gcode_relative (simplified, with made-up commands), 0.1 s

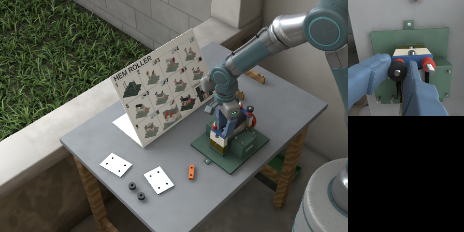R 489 118 149, 0 0 -100, 97 -24 0, 23. Base. Camera -177 818 1189, 56 -42 -72, -62 -78 -3

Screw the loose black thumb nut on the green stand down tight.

G91 G1 X0.0 Y0.0 Z0.0 A0.0 B0.0 C0.0 S38.0
